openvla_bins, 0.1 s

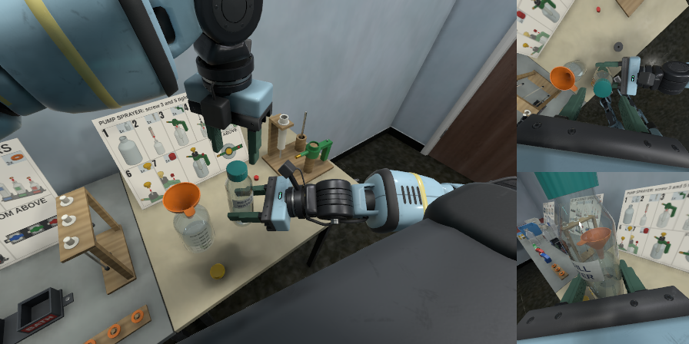R -48 73 510, -94 8 34, 17 -75 64, 55. L -40 -38 382, 0 66 75, 91 31 -28, 60. Base. Head -24 47. Camera 1385, 0 -68 -74

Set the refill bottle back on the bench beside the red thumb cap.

129 127 131 128 128 128 106 128 125 125 128 128 128 138 128 128 128 128 128
